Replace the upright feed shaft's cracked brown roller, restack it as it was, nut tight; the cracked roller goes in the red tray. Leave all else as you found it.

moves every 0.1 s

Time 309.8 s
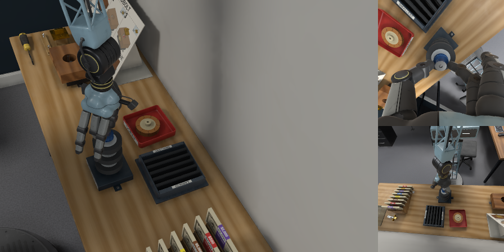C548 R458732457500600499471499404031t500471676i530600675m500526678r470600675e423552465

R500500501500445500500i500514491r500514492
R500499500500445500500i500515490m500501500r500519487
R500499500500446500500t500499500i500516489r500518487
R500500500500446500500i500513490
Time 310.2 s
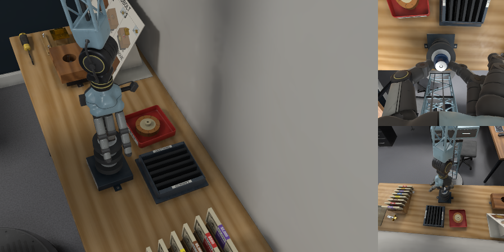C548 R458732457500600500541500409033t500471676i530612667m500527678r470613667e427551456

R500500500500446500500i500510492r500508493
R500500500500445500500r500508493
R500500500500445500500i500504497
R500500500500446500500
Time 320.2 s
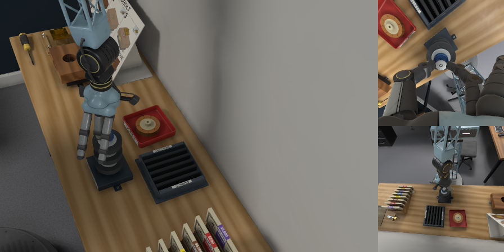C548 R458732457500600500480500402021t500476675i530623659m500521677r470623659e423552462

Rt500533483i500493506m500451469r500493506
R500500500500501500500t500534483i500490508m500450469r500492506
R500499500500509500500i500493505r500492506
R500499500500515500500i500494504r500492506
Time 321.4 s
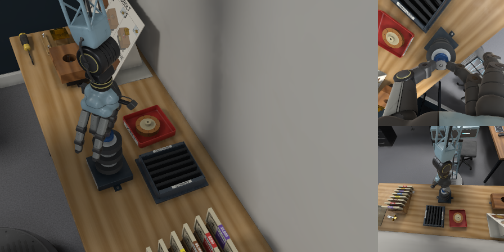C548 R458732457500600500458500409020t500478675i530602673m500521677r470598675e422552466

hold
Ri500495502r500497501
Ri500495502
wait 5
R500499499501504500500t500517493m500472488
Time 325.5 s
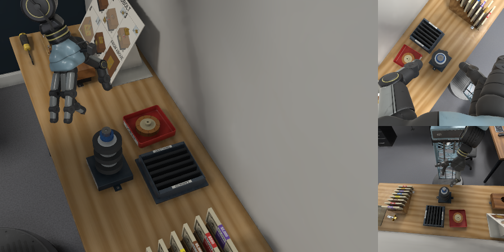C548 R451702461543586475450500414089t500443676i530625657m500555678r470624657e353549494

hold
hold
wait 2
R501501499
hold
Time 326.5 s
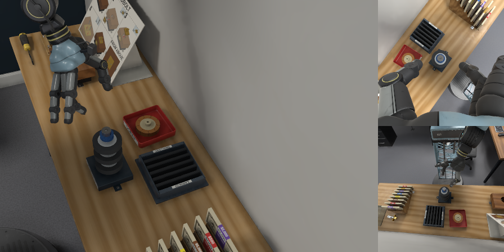C548 R451702461543587475450500414089t500443676i530625657m500555678r470624657e353549494

hold
hold
hold
hold
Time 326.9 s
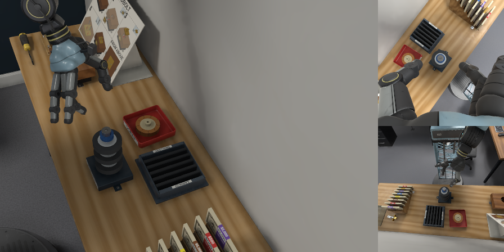C548 R451702461543587475450500414089t500443676i530625657m500555678r470624657e353549494

hold
hold
hold
hold
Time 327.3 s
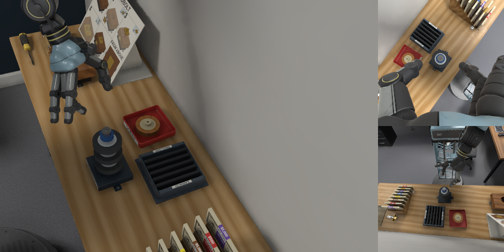C548 R451702461543587475450500414089t500443676i530625657m500555678r470624657e353549494

done
